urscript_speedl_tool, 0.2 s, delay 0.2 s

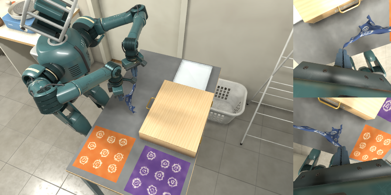R -177 903 694, 3 100 0, 20 -1 -98, 2. L -110 902 859, 1 100 -2, -84 0 -54, 2. Base. Camera 1091, -4 79 61, 100 5 0

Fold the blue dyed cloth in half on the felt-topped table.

speedl(in_tool([-0.043, -0.027, 0.119, -0.01, -0.05, -0.04]), a=5) # right
rq_move(249) # right
speedl(in_tool([-0.043, 0.028, 0.120, 0.00, 0.00, 0.00]), a=5) # left
rq_move(251) # left
set_base([0.000, 0.000, 0.00])
